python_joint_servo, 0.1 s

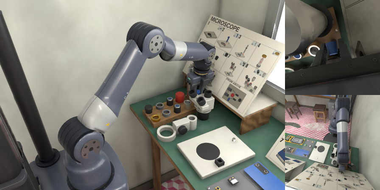R joints -13 54 56 8 67 -79, 629 162 79, 1 13 -99, 100 -2 0, 30. Torso joints 408. Base. Camera -2 -611 766, 34 75 -57, 89 -45 -6
arm.servo_j([-0.228, 0.950, 0.985, 0.141, 1.174, -1.379])
arm.gripper.move(0.030)
torso.move(0.408)
base.move(0.000, 0.000, 0.000)

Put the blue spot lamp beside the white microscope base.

arm.servo_j([-0.228, 0.951, 0.983, 0.140, 1.176, -1.378])
arm.gripper.move(0.000)
